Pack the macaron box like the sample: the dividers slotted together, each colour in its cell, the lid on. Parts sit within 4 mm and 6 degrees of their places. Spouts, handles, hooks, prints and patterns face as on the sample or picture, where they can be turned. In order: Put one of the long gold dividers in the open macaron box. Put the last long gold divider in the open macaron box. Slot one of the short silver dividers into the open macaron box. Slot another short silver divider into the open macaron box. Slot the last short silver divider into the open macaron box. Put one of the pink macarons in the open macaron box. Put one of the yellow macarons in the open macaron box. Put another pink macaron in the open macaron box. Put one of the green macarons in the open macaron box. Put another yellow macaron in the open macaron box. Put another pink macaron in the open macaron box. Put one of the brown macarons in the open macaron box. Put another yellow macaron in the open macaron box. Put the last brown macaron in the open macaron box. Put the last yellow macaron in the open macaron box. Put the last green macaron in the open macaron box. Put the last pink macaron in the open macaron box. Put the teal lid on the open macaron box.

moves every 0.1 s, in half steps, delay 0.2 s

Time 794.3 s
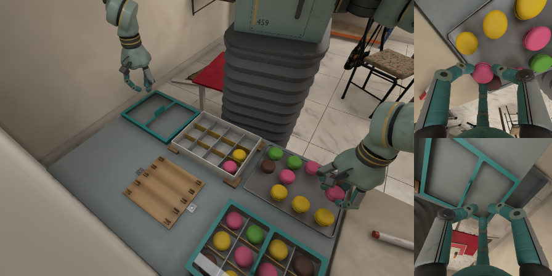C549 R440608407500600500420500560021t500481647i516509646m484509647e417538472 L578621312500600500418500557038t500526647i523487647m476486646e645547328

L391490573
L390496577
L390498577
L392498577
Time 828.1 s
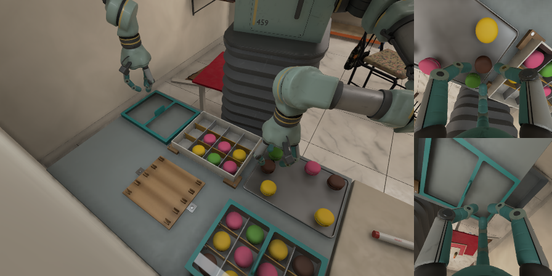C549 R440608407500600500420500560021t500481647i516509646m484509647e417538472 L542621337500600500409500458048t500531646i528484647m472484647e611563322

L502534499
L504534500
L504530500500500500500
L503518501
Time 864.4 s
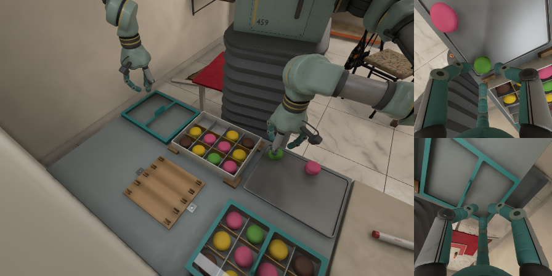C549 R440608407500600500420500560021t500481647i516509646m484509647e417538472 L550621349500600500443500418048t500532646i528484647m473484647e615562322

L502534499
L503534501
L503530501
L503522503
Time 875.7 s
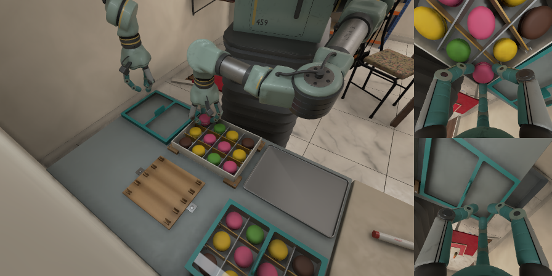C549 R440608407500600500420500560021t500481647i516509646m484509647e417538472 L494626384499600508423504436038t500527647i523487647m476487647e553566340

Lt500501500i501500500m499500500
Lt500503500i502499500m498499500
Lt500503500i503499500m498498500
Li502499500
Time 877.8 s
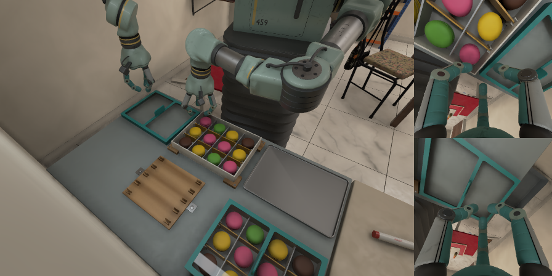C549 R440608407500600500420500560021t500481647i516509646m484509647e417538472 L487623393490599506416495445046t500530647i527484647m473485647e548565344

hold
hold
L502498499
L501498497i501500500
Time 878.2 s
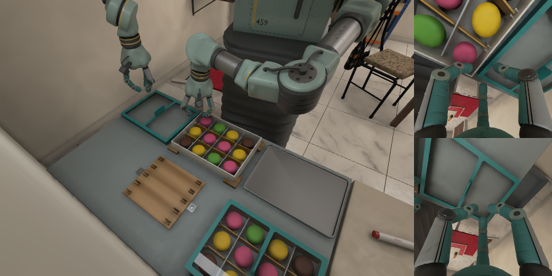C549 R440608407500600500420500560021t500481647i516509646m484509647e417538472 L487626394489599506416494447045t500530647i526485647m473485647e548567345

L499498496
hold
L501496497
L502496499
L502492499
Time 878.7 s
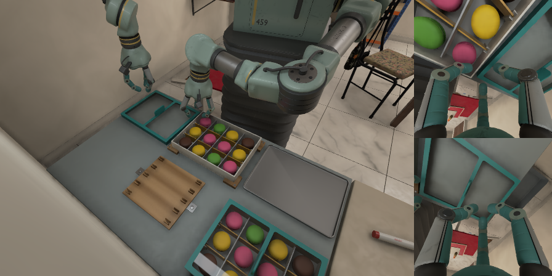C549 R440608407500600500420500560021t500481647i516509646m484509647e417538472 L486626393489599506416494447045t500530647i526484647m473485647e548567345

L503488501
hold
hold
hold
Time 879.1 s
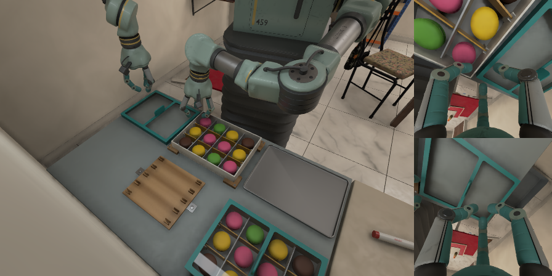C549 R440608407500600500420500560021t500481647i516509646m484509647e417538472 L486626393489599506416494447045t500530647i527485647m473485647e548567345

L503496501
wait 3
R509500497 L504486500
R520506490 L507472497
R537516478 L517446487
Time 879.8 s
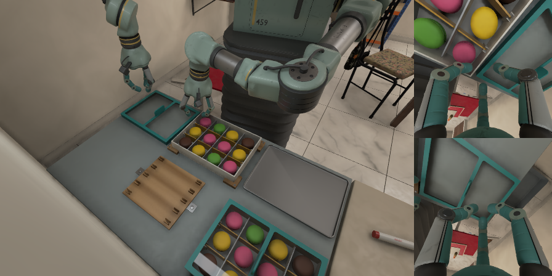C549 R440608407500600500420500560021t500481647i516509646m484509647e417538472 L486625393489599506416494447045t500530647i527485647m473485647e547566345

R548526469e491490435 L533432473
R549538467 L557434451
R540548475 L581452431
R525546486 L595472418e598484431
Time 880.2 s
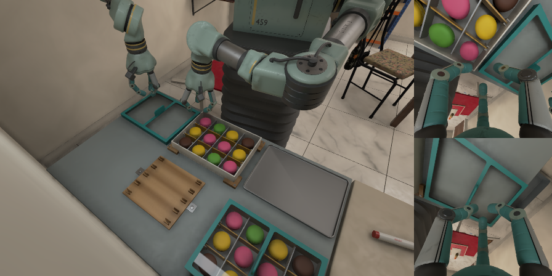C549 R446612402500600500420500560021t500481647i516509646m484509647e415537463 L490615389488599506416493447045t500530647i527485647m473485647e551560340

R513538495 L602484413e610494435
R504524500 L602490413
R503514501 L602492413
L601492411
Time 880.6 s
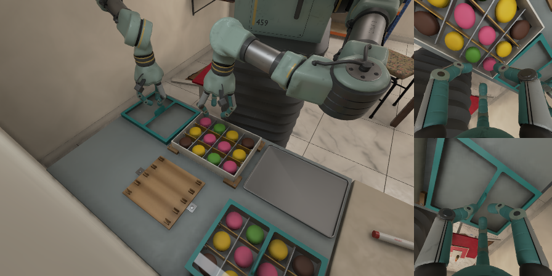C549 R449619400500600500420500560021t500481647i516509646m484509647e415538458 L504612377488599506416493447045t500530647i527485647m473485647e564557331

R503500501 L601492411
L601492411
L603492410
L601492411
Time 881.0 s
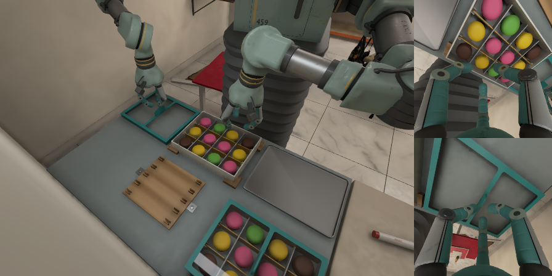C549 R449620400500600500420500560021t500481647i516509646m484509647e415539457 L521611362488599507416493447045t500530647i527485647m473485647e586556323

L601492411
L601492411
L601492411
L601492411
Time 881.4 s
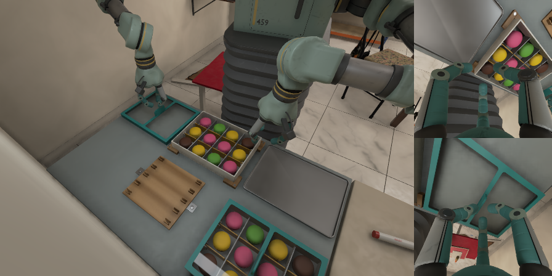C549 R449620400500600500420500560021t500481647i516509646m484509647e415539457 L538610346488599507416494447045t500530647i527485647m473485647e609552320

L599492412
L596492415498500501500
L588492422
L573494439
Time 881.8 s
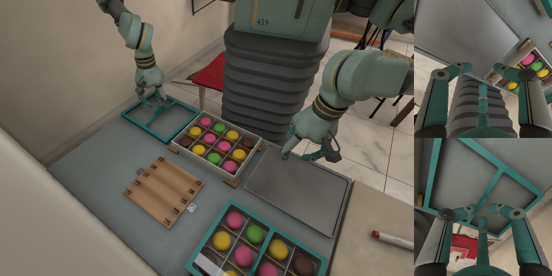C549 R449620400500600500420500560021t500481647i516509646m484509647e415539457 L557608329488599507416494447045t500530647i527485647m473485647e635548324

L553494454
L533496473
L518496485
hold
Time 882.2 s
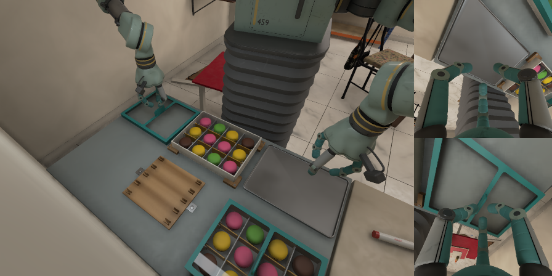C549 R449620400500600500420500560021t500481647i516509646m484509647e415539457 L567608321488599506416493447045t500530647i527485647m473485647e643546327

L504498499
L503498501
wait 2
L493498511
L482500522
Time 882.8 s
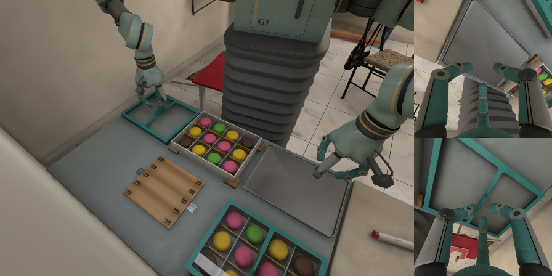C549 R449620400500600500420500560021t500481647i516509646m484509647e415539457 L569608319488599506416493447045t500530647i527485647m473485647e645546328

L459506545500502500500
L440512563500504500500
L422516582500506500500
L413518592500506500500
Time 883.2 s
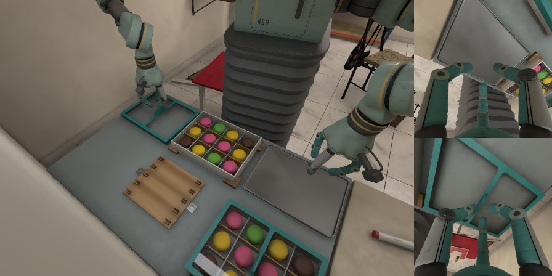C549 R449620400500600500420500560021t500481647i516509646m484509647e415539457 L565609323488599506415493447045t500530647i527485647m473485647e643547327

L409518598500506500500
L407520599500506500500
L407520601500506500500
L407520601500506500500
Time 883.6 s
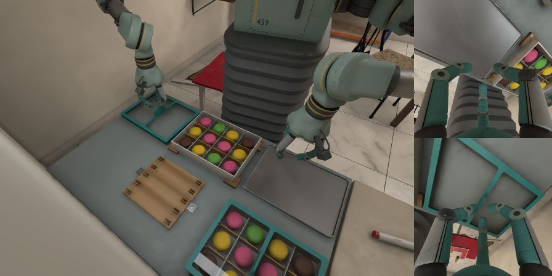C549 R449620400500600500420500560021t500481647i516509646m484509647e415539457 L548612340489599506413493451045t500530647i527485647m473485647e623552322

L409518600501506502500
L409520598501506502500
L409520598501506502500
L409520598500506500500
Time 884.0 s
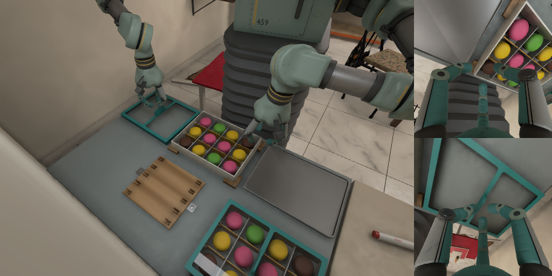C549 R449620400500600500420500560021t500481647i516509646m484509647e415539457 L533616355489599507412494453045t500530647i527485647m473485647e606556321

L409520598500506500500
L410520596
L420518588501504502500
L432516575501504502500
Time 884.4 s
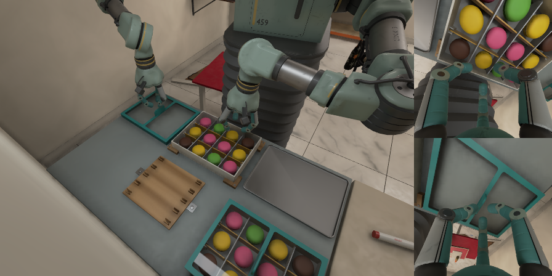C549 R449620400500600500420500560021t500481647i516509646m484509647e415539457 L515620373490599507410494457045t500530647i527485647m473485647e577562327

L457518550
L477524525
L495522508
L501516502
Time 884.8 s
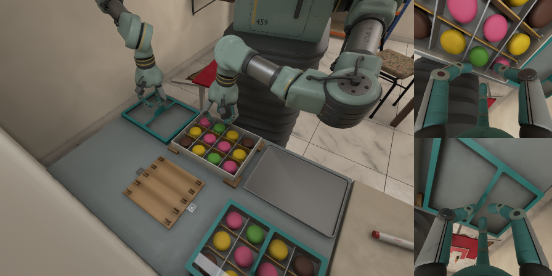C549 R449620400500600500420500560021t500481647i516509646m484509647e415539457 L505624383490599507409494458045t500530647i527485647m473485647e565565333

hold
hold
hold
L502498499
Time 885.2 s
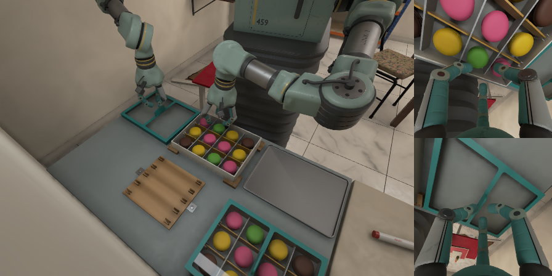C549 R449620400500600500420500560021t500481647i516509646m484509647e415539457 L505626383489599508409494458045t500530647i526485647m473485647e565567333

L501498497
hold
Li500501500
L502496499
